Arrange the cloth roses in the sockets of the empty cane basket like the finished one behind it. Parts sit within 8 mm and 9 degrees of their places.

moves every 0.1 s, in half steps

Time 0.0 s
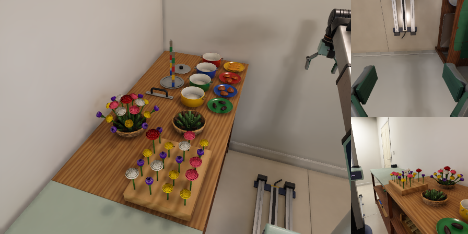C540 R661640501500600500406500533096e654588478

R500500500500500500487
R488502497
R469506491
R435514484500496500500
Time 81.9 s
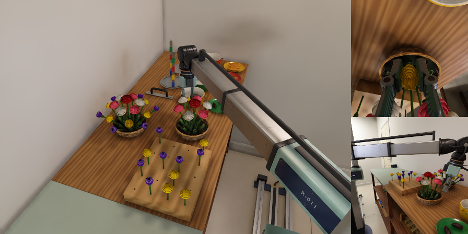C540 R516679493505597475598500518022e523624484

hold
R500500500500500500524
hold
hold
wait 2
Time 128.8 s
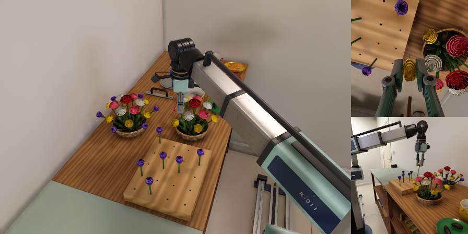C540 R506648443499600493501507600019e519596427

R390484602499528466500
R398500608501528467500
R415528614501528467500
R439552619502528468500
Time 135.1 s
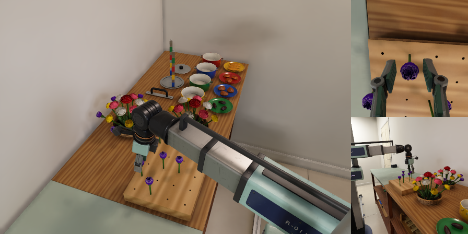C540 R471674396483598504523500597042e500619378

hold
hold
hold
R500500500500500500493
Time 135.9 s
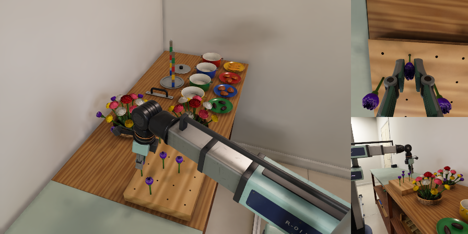C540 R471674396483598504523500597014e500619378

R500500500500500500505
hold
hold
hold
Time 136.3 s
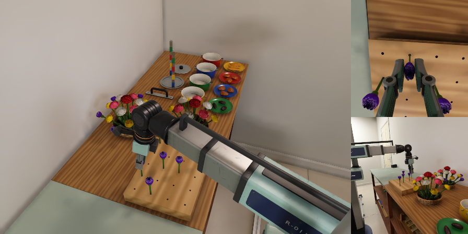C540 R471674396483598504523500597019e500619378

R500500500500500500496
hold
R500500500500500500494
hold
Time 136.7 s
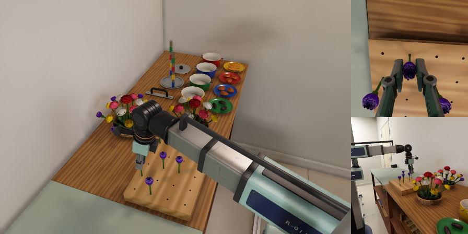C540 R471674396483598504523500597019e500619378

hold
hold
hold
R500500500500500500492
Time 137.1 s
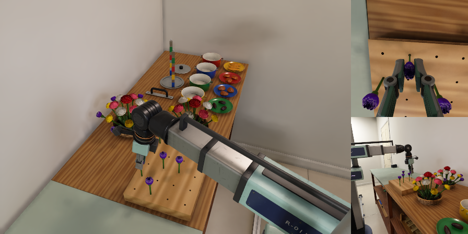C540 R471674396483598504523500597015e500619378

R500500500500500500493
hold
R500500500500500500505
hold
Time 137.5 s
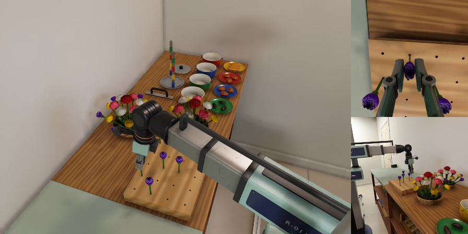C540 R471674396483598504523500597017e500619378

hold
R500500500500500500497
hold
hold
R500500500500500500510
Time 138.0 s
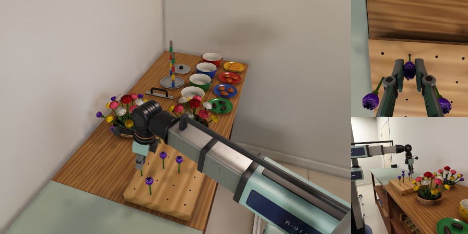C540 R471674396483598504523500597017e500619378

hold
hold
hold
hold
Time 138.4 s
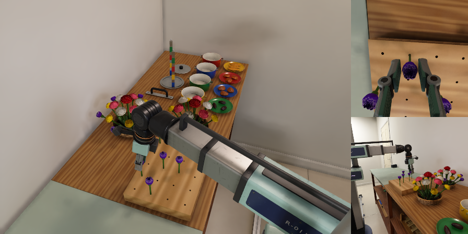C540 R471674396483598504523500597028e500619378

R500500500500500500490
hold
hold
hold
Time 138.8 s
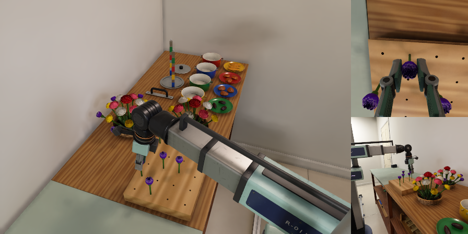C540 R471674396483598504523500597022e500619378

hold
hold
hold
R500500500500500500494
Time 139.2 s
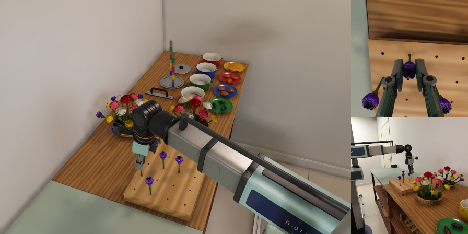C540 R471674396483598504523500597019e500619378

hold
hold
hold
hold
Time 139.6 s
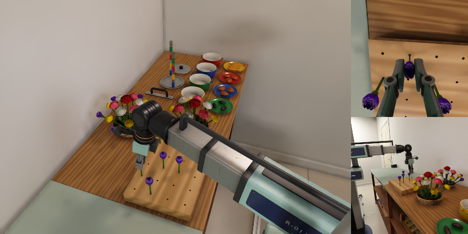C540 R471674396483598504523500597015e500619378

R500500500500500500493
hold
R500500500500500500505
hold
